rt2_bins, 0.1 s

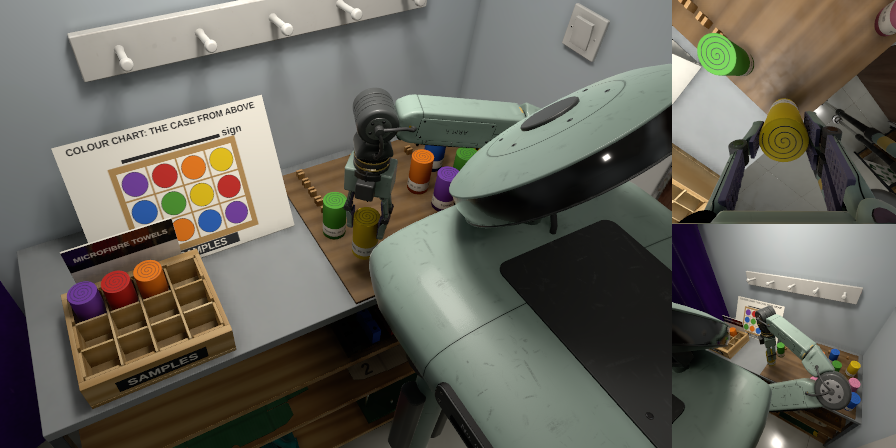R 481 11 950, 0 -1 -100, -69 -72 1, 50. Base. Camera -128 406 1709, 60 -32 -73, -45 -89 2

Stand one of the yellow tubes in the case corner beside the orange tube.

0 135 150 133 128 128 128 165 128 128 128
